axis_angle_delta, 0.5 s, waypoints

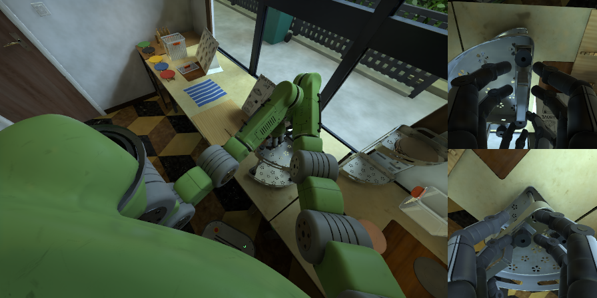R 651 -19 320, 0 0 -100, 33 -94 0, 31, tips 18 -24 147, 18 23 147, -18 23 146, -18 -23 147. L 536 28 338, 0 0 -100, 47 88 0, 26, tips 18 20 146, 18 -22 146, -18 -21 147, -18 21 146. Base. Camera 97 31 902, 47 24 -85, 45 -89 0

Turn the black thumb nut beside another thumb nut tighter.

right position: 0.0 0.1 -0.3; rotation: -0.13 -0.14 -0.98 0.2; gripper: 3.1; index: 0.0 0.0 0.0; middle: 0.0 0.0 0.0; ring: 0.0 0.0 0.0
left position: 0.0 0.0 0.0; rotation: -0.22 -0.38 -0.90 0.4; gripper: 1.0; thumb: 0.0 -1.0 0.0; index: 0.0 0.7 0.0; middle: 0.0 0.9 0.0; ring: 0.0 -0.9 0.0
base: 0.0 0.0 0.0
